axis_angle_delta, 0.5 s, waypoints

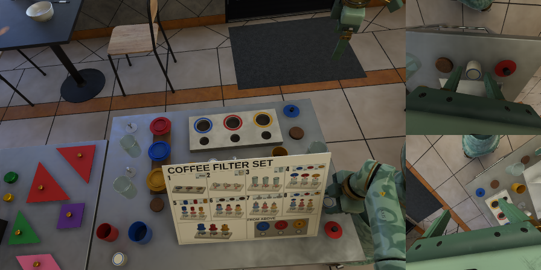R 442 -183 321, 0 0 -100, 0 100 0, 110. L 353 193 38, 18 4 -98, -18 98 0, 50. Base. Camera 588 501 838, 23 -47 -85, -95 -30 -9

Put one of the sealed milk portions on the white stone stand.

right position: 0.0 0.0 0.0
left position: 0.0 0.0 -0.6; rotation: -0.54 -0.84 -0.01 0.5; gripper: 4.1
